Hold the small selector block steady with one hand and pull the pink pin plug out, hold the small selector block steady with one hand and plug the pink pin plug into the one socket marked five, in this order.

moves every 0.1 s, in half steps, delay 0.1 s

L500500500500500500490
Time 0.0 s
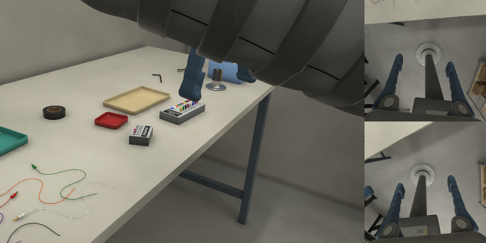C525 R558540426500600500568500573124e626492472 L513547376500600500568500574124e473497305

R489510507503496503500 L494504513502502501500
R472524518506492508492 L482512534505504504466
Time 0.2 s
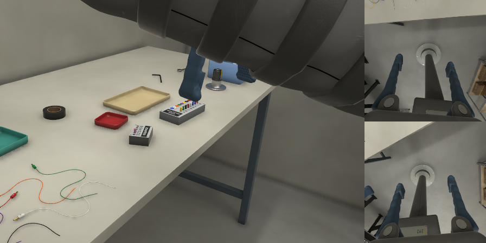C525 R558540426500600500568500573124e626492472 L513547376500600500568500574124e473497305

R443548536513484516500 L464526571508510509500
R414574556521476525492 L445540608512514513460
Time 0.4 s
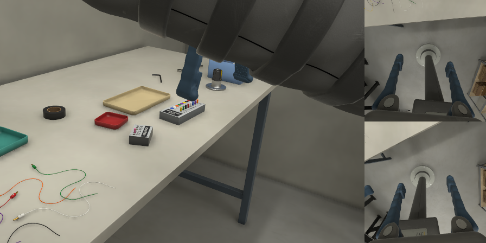C525 R556542428498600502566500575116e625493472 L512549379499600501569500573113e473497305

R391592568524470533500 L432552634517518517466
R377604574526466538494 L425560648520520517461
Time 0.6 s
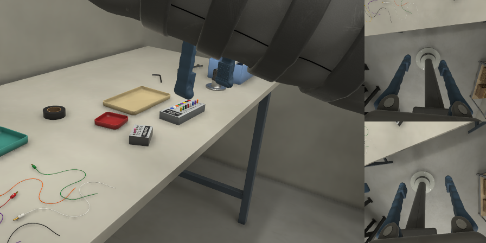C525 R548548432491599507561500579111e624495473 L507552388496600505572500570076e473497310

R373606573525466542500 L422566651521520518500
R373608570524464543495 L424568653521520518473
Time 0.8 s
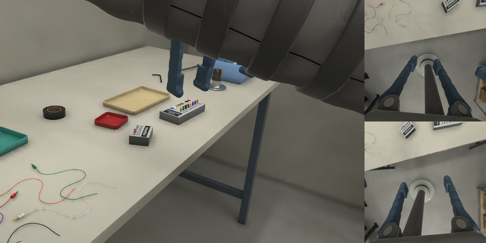C525 R538557439480597513553500585105e623500474 L501557401492599510576500565043e473499316

R372610568522464545500e500608516 L425574651524520518500e509560573
R371612564521464546500 L426580650524522518500e510570569
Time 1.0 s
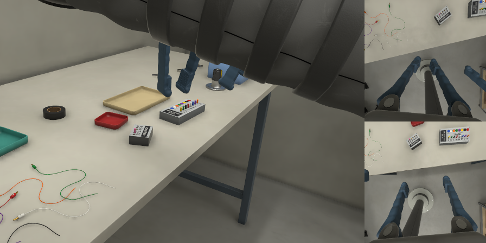C525 R527566444467593516544500590100e622507475 L495563413488598516579500561020e474502323

R373614558518466547500 L427588645526522516500e511580564
R374614553514466548500 L430594639526520516500e517582561
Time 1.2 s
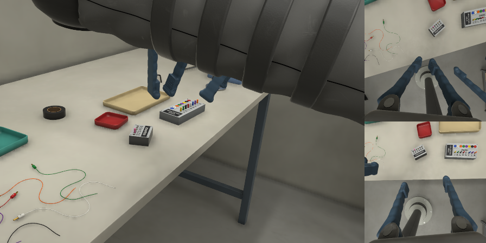C525 R517575449455587517535500594100e621516476 L489569425485596523583500556020e475507329

R383610545513466547500 L438596626524520515500e516584553
R394604536511470543500 L447596610522518514500
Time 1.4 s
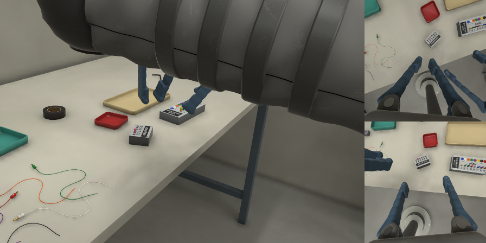C525 R506584454442580515525500597100e621526476 L483577437483594529586500551020e477514335

R414588524507474538500 L459588586519516511500
R433568514504480529500 L471574562516512509500
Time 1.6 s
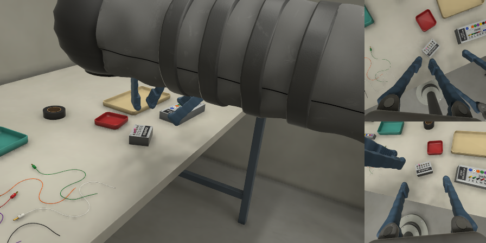C525 R498593457433573511517500599100e621536475 L479585446481592535588500547020e478520339

R455546509503486521500 L481552539513508506500
R475526505 L490530521
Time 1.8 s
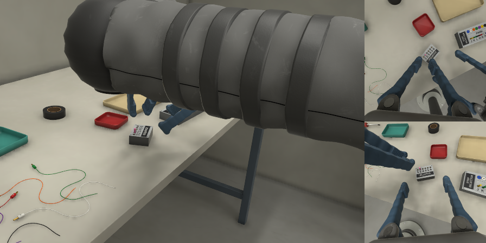C525 R492598458427568508511500599100e620542473 L476591451481590540590500544020e480526342

R487514502 L495514509
L497506503
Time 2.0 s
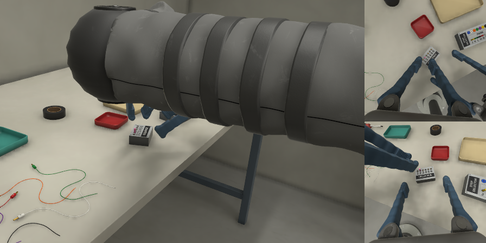C525 R490601458424565507509500600100e620546473 L476593452480589542591500542020e480529342

R497502500500500503500
hold
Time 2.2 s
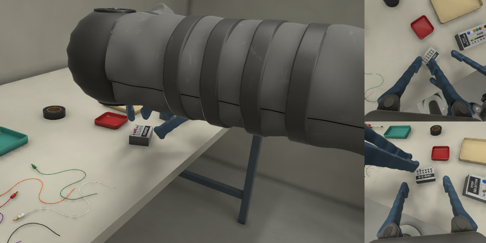C525 R490601458424565507509500600100e620546472 L475594452480588542591500543020e480529342

hold
hold
